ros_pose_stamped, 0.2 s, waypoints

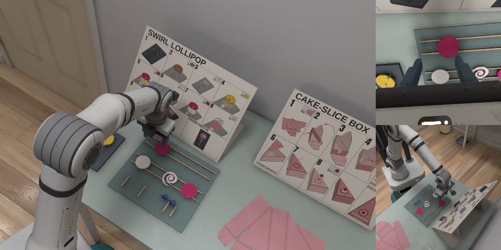R 516 179 66, 0 0 -100, 31 -95 0, 61. Camera 150 -272 1053, 41 36 -84, 75 -65 9
pose: {position: {x: 0.5158, y: 0.1788, z: 0.0660}, orientation: {x: -0.987, y: -0.158, z: 0.001, w: 0.001}}
gripper: {position: 0.0607}

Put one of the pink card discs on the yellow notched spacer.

pose: {position: {x: 0.5339, y: 0.1590, z: 0.0467}, orientation: {x: -0.988, y: -0.153, z: -0.002, w: 0.000}}
